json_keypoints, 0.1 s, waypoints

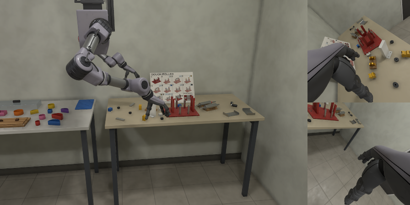R 319 -384 270, 0 0 -100, 94 34 0, 96, tips 15 -12 123, 26 105 124, 5 106 125, -16 106 122, -40 102 103. L 250 374 272, 0 0 -100, -100 0 0, 96, tips 15 12 123, 26 -105 124, 5 -106 125, -16 -106 122, -40 -102 103. Base. Camera 78 -1676 822, 16 93 -34, 98 -17 0
{"right": {"points": [319.0, -384.0, 390.5, 264.4, -403.6, 270.5, 373.5, -364.1, 270.5], "thumb": [15.1, -12.1, 123.1], "index": [25.9, 105.5, 124.4], "middle": [5.0, 106.3, 125.3], "ring": [-16.1, 106.2, 121.7], "little": [-39.7, 102.0, 103.2]}, "left": {"points": [250.2, 373.6, 392.4, 192.2, 373.6, 272.4, 308.2, 373.6, 272.4], "thumb": [15.0, 12.0, 123.1], "index": [25.9, -105.4, 124.4], "middle": [5.0, -106.2, 125.3], "ring": [-16.1, -106.3, 121.7], "little": [-39.7, -102.0, 103.2]}, "base": [0.0, 0.0, 0.000]}

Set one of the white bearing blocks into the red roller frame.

{"right": {"points": [320.1, -385.9, 391.0, 265.6, -405.5, 271.0, 374.7, -366.0, 271.0], "thumb": [15.0, -12.0, 123.1], "index": [25.9, 105.4, 124.4], "ring": [-16.1, 106.2, 121.8]}, "left": {"points": [251.4, 372.7, 392.5, 193.3, 372.7, 272.5, 309.3, 372.7, 272.5]}, "base": [77.5, -53.3, 0.092]}
